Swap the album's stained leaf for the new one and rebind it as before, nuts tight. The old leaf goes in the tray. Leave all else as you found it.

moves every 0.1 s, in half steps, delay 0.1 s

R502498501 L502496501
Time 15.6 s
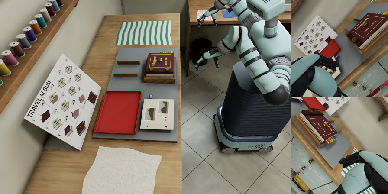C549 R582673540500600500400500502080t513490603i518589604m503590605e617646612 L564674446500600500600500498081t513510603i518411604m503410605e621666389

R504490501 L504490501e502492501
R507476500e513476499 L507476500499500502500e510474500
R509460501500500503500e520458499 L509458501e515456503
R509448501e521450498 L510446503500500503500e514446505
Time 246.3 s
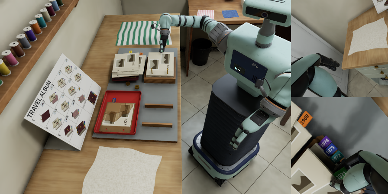C549 R510701518488525404500597525003t513531604i521547605m505546605e586687572 L567649333500600500583500556081t513510603i518411604m503410605e652635327

R504498518498498496500t500494501i499507500
R506508529496500499500i499503500m500504500
R507516525490500500500
R506522516487500501500m500499500
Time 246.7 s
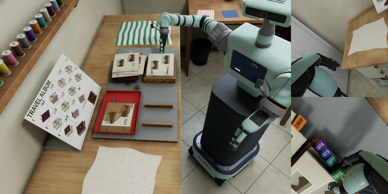C549 R511703523490520403503598520018t513524604i520555605m505555605e587687572 L567649333500600500583500556081t513510603i518411604m503410605e652635327

R504520522489500502500
R503514534493500503500
R496506547
R482502553500502500500
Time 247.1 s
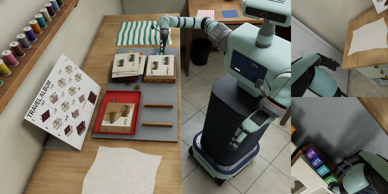C549 R511707529490514401501599514017t513524604i520554605m505554605e590689572 L567649333500600500583500556081t513510603i518411604m503410605e652635327

R449500547501504498500
R419500538503506500500
R405500533504506501500
R405498531504508501500
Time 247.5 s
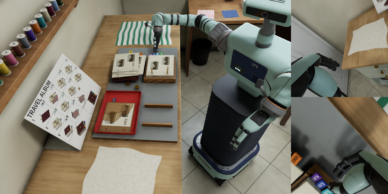C549 R498708539488515402502599514017t513524604i520554605m505554605e580684572 L567649333500600500583500556081t513510603i518411604m503410605e652635327

R405498531504508501500e407482476
R406498529504508501500
R410498520503508500500
R415496509504506501500
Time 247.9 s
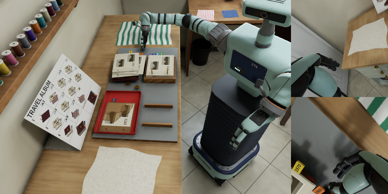C549 R474709546483516403504599516017t513524604i520554605m505554605e553678565 L567649333500600500583500556081t513510603i518411604m503410605e652635327

R435494495
R458494487
R481494489
hold
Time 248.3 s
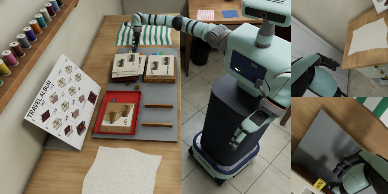C549 R463709545482517403504598517017t513524604i520554605m505554605e542675558 L567649333500600500583500556081t513510603i518411604m503410605e652635327

hold
hold
hold
hold
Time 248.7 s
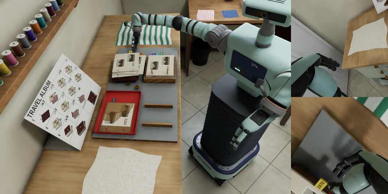C549 R463708545481518403504598517017t513524604i520554605m505554605e542675558 L567649333500600500583500556081t513510603i518411604m503410605e652635327

R501496498
hold
R503496500
hold
hold
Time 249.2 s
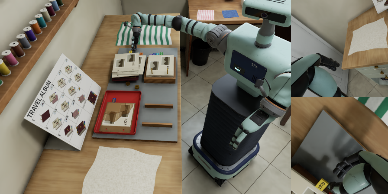C549 R463708544481518403504598517017t513524604i520554605m505554605e541675557 L567649333500600500583500556081t513510603i518411604m503410605e652635327

R503498490499502502500
R501498478
R500496473
R499494467
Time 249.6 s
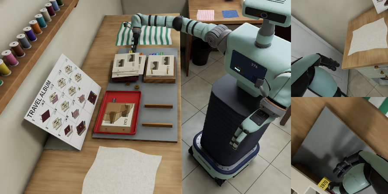C549 R462709541480517403503598517017t513524604i520554605m505554605e543677558 L567649333500600500583500556081t513510603i518411604m503410605e652635327

R495494462
R494494459
R495494465
R498494472
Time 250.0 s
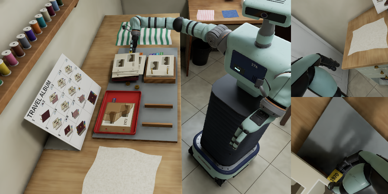C549 R461708533480517403503598517017t513524604i520554605m505554605e543678558 L567649333500600500583500556081t513510603i518411604m503410605e652635327

R502496484
hold
hold
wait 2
R503494500
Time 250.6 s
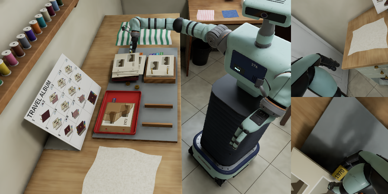C549 R460708530480517403503599517017t513524604i520554605m505554605e543679558 L567649333500600500583500556081t513510603i518411604m503410605e652635327

hold
hold
R504496501
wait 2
R503496500t499505500i500496500m500496500
hold
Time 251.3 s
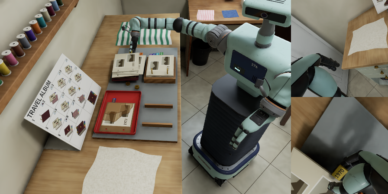C549 R460708531480517403503599517017t513524604i520554605m505554605e543679558 L567649333500600500583500556081t513510603i518411604m503410605e652635327

Rt500505500i500496500m500496500
Rt500505500i500496500m500496500
Rt500505500i500496500m500496500
Rt500505500i500496500m500496500
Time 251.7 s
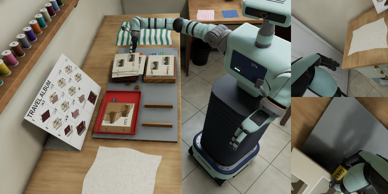C549 R460708531480517403503599517007t513530605i520550605m505549605e543679558 L567649333500600500583500556081t513510603i518411604m503410605e652635327

Rt500505500i500495500m500496500
Rt500500499m500501500
Rt502521490i498491496m499491495
Rt506539474i495481490m499482488
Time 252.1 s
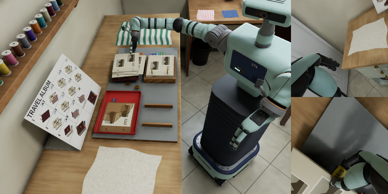C549 R460708531480517403503599517001t513532605i520546606m505547605e543679558 L567649333500600500583500556081t513510603i518411604m503410605e652635327

Rt510547458i494475483m498475482
Rt510545460
R503490500497502500500i494474483
R503480500492502501500e500508497
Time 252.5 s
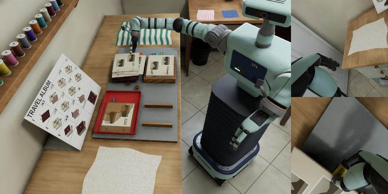C549 R460707530480516403503599516000t513536603i520546605m505546604e543679558 L567649333500600500583500556081t513510603i518411604m503410605e652635327

R504462501485500504500
R504440501479500505500
R503434500479500505500
R503446500483498503500
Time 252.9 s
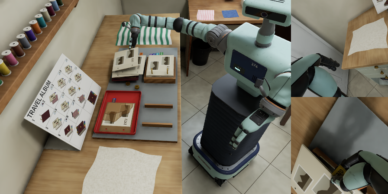C549 R460696531479503402500600503000t515536603i519546605m505544604e543678558 L567649333500600500583500556081t513510603i518411604m503410605e652635327

R504466498489498502500
R504484498t507545460i494473482m498479484
hold
hold
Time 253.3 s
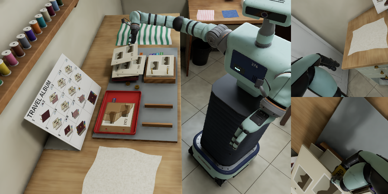C549 R460692531480498402500600498000t515536603i520546605m505544604e543677558 L567649333500600500583500556081t513510603i518411604m503410605e652635327

R519496494500502503500
R539498491502504504500
R561496487503504507500e566542532
R580496481504506508500
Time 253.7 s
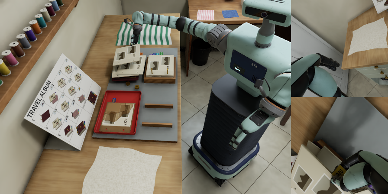C549 R467693529477500403497600500000t515536603i520546605m505544604e552682563 L567649333500600500583500556081t513510603i518411604m503410605e652635327

R591494479504508508500
R597494478503506510500
R598496476505506511500
R596496475506506509500t506545461e588542504
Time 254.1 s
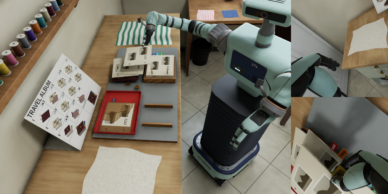C549 R485692525471502404491599505000t515536603i520546605m505544604e568691568 L567649333500600500583500556081t513510603i518411604m503410605e652635327

R595498477504504508500e586538497
R594500478504504508500e586532492
R590500480503502507500
R582502485500500503500
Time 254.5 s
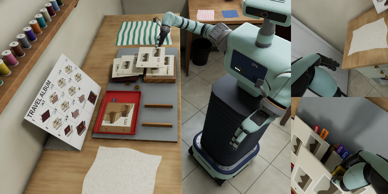C549 R505693520466505406484598510000t514535603i520546605m505544604e589699567 L567649333500600500583500556081t513510603i518411604m503410605e652635327

R560506491
R538508495
R517506497
hold
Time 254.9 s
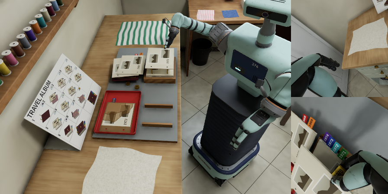C549 R517694518465504406484598511000t514535603i520546605m505544604e602702565 L567649333500600500583500556081t513510603i518411604m503410605e652635327

hold
hold
hold
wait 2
R502498501
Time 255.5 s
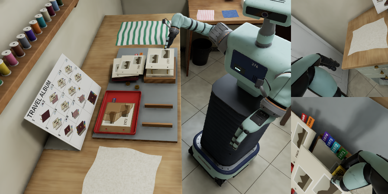C549 R517694518466504406484598510000t514535603i520546605m505544604e602702565 L567649333500600500583500556081t513510603i518411604m503410605e652635327

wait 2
R502504501
R500510503
R500512500t505544461m498479485
R500514500
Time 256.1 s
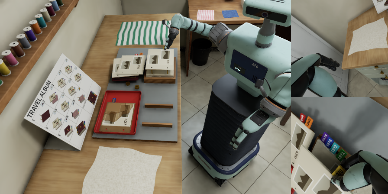C549 R516696518466504406484598510000t514535603i520546605m505544604e603702564 L567649333500600500583500556081t513510603i518411604m503410605e652635327

R502516501502502501500
R504518501
R503510500503500500500
R503502500507500497500
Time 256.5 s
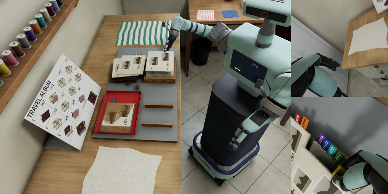C549 R516700518465505406484598511000t514535603i520546605m505544604e604703563 L567649333500600500583500556081t513510603i518411604m503410605e652635327

R503498500508500499500
R501496498508500499500
R501496498507500497500
R503496500506500499500
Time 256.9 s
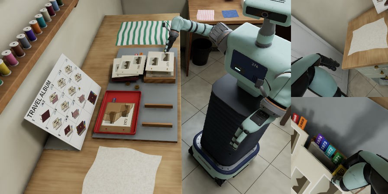C549 R516701518465511407486598517000t514536603i520546605m505544604e603701565 L567649333500600500583500556081t513510603i518411604m503410605e652635327

R503496500506500499500t506544463
R503496500506500499500
hold
hold
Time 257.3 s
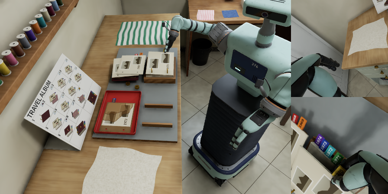C549 R516701518466515407487597521000t513535603i520546605m505544604e603699566 L567649333500600500583500556081t513510603i518411604m503410605e652635327

Rt503537475i495479488m498484490
R503498500500500500500t499514494i498492497m500494497
R503498500503502500500t500499500i500501500m500501500
hold
R502496501501500496500t500499500i500502500m500502500
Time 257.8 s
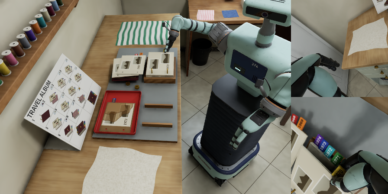C549 R516701518465517408487597522001t514533604i520548605m506545604e603699566 L567649333500600500583500556081t513510603i518411604m503410605e652635327

R502496501500500493500t500499499i500502500m500502500
R502496501500500493500t499494499i500505499m500506500
R502496501500500493500t499491500i500507500m500510501
R502496501500500493500t499493501i500505500m499511501
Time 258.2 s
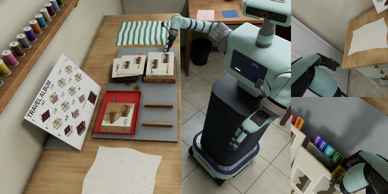C549 R516701518466519408492597523007t514529603i520551605m505548604e601697567 L567649333500600500583500556081t513510603i518411604m503410605e652635327

R502496501500500490500t499497501i500502501m499510502e485496504
R503496500500500490500m499507501
R501496498500500493500i500499500m500506501
R501496498500500493500
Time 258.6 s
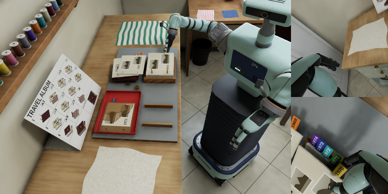C549 R516701518467521408500597523018t513525604i520555606m505555604e598695569 L567649333500600500583500556081t513510603i518411604m503410605e652635327

R503496500500500490500i500498499m500505502
R502496501500500490500m500504502
R502496504500500493500
R504500515498500496500
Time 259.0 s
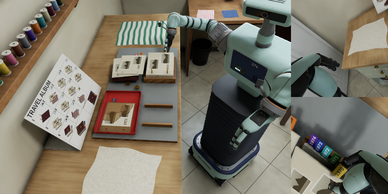C549 R516700518469524408507597523018t513525604i520553605m505558605e596692570 L567649333500600500583500556081t513510603i518411604m503410605e652635327

R506506526494500501500m501501501
R505516523490500503500m501497500
R504522515488500504500m500495499
R506520519490500503500m500495499
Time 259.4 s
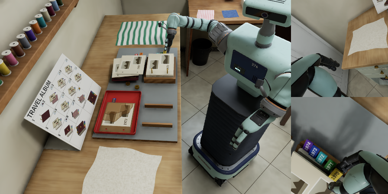C549 R517703523469518407506598517018t513525604i520553605m506558606e599693569 L567649333500600500583500556081t513510603i518411604m503410605e652635327

R509516529493500503500
R509508543i500500501
R500502552500502500500
R464502543506508499500i500501500
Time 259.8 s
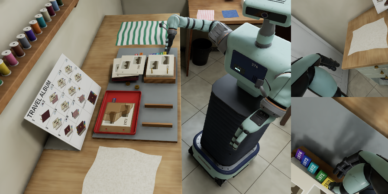C549 R518706530469514406504599513016t513525604i520553605m506554605e603695568 L567649333500600500583500556081t513510603i518411604m503410605e652635327

R428504532507514497500
R411506525507516497500e424496507
R408506523510516497500e420498502
R410502512508514499500
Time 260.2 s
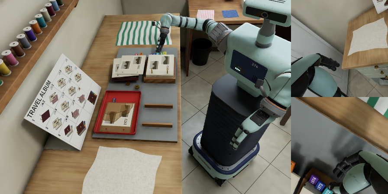C549 R502708538461518410508598517016t513525604i520554605m506554605e593692570 L567649333500600500583500556081t513510603i518411604m503410605e652635327

R418500501506512499500
R441498490
R464496485
R484494488
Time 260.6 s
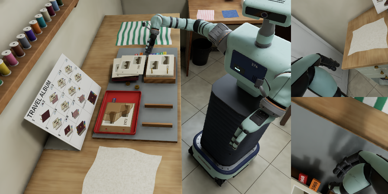C549 R486709538456522413510598519017t513525604i520554605m506554605e577691570 L567649333500600500583500556081t513510603i518411604m503410605e652635327

R497494498502502501500
hold
R503498500
R502498497
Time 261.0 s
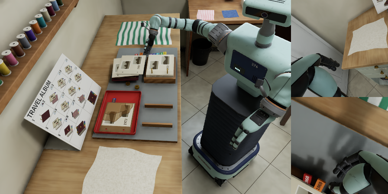C549 R484709537455522414510598520017t513525604i520554605m506554605e575691569 L567649333500600500583500556081t513510603i518411604m503410605e652635327

R497496490
R493496483
R490496473
R488496469501500498500
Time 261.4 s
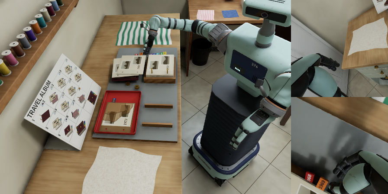C549 R483709534455522414510598520017t513525604i520554605m506554605e574691569 L567649333500600500583500556081t513510603i518411604m503410605e652635327

R485496465
R484494464
R486494468
R490494473
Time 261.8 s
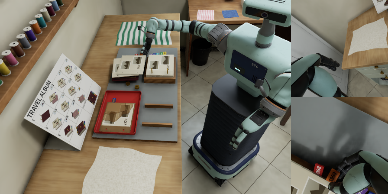C549 R479709526455523414511597520017t513525604i520554605m506554605e569691568 L567649333500600500583500556081t513510603i518411604m503410605e652635327

R496496485
R501496496
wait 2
Rt500503500i500498500m500497500
Rt500505500i500496500m500495500
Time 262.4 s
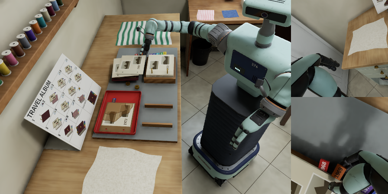C549 R478709524455523414511597520016t513525604i520554605m506554605e567692567 L567649333500600500583500556081t513510603i518411604m503410605e652635327

Rt500505500i500496500m500495500
Rt500505500i500495500m500495500
Rt500504500i500495500m500495500
Rt500504500i500495500m500495500
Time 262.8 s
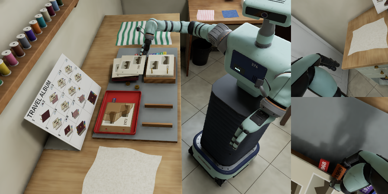C549 R477709524455523414511597520004t513531605i520548605m506547605e567692567 L567649333500600500583500556081t513510603i518411604m503410605e652635327

Ri500495500m500495500
Rt500499500i500495500m500499500
Rt502521491i498491496m499490494
Rt506540474i495482489m497481486
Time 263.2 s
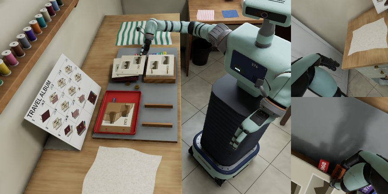C549 R478709524455523414511597520001t513530605i521545606m506545606e567692567 L567649333500600500583500556081t513510603i518411604m503410605e652635327

R503496500499500502500t510549457i493476483m496475480
R503492500495500504500t510546459
R502486501492500504500i493475484m496474480e502516494
R503474502487500508500t509545460i493474483
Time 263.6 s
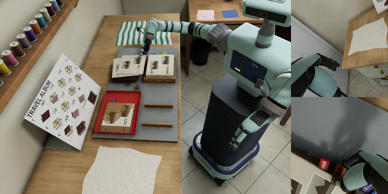C549 R477708524455519413509598517000t513535603i520545605m506544605e567694566 L567649333500600500583500556081t513510603i518411604m503410605e652635327

R503462500480500511500
R503448500480500511500
R503440500481500509500
R503448500485500507500
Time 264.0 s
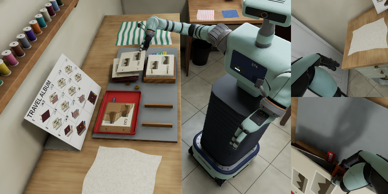C549 R477697524454504411502600503000t514534604i520544605m505543605e568696565 L567649333500600500583500556081t513510603i518411604m503410605e652635327

R503464500491498506500
R503480500
hold
R503496500499500502500
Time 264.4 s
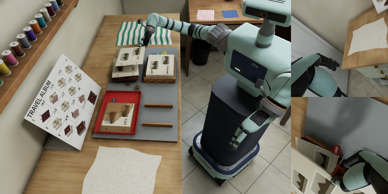C549 R477692524454499411500600499000t514534604i520544605m505543605e567696565 L567649333500600500583500556081t513510603i518411604m503410605e652635327

hold
R506496499
R518496498
R535496495500502503500
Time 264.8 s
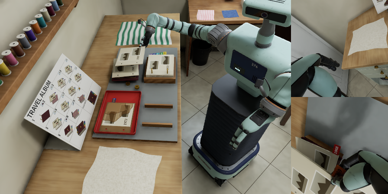C549 R478692524454499411499600499000t514534604i520544605m505543605e568696565 L567649333500600500583500556081t513510603i518411604m503410605e652635327

R557496492504502505500
R577496488507502505500e562522502
R587496488505502503500e569522500
R591496486505500503500m497476482e577520498
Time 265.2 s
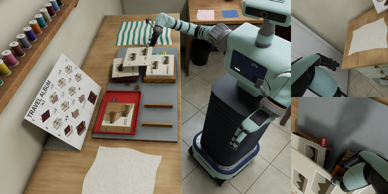C549 R491692522452501412496600503000t514534604i520544605m505543605e578699566 L567649333500600500583500556081t513510603i518411604m503410605e652635327

R592498484507500505500e579516495
R592498484507500505500e581516489
R587498488502500504500
R579502489
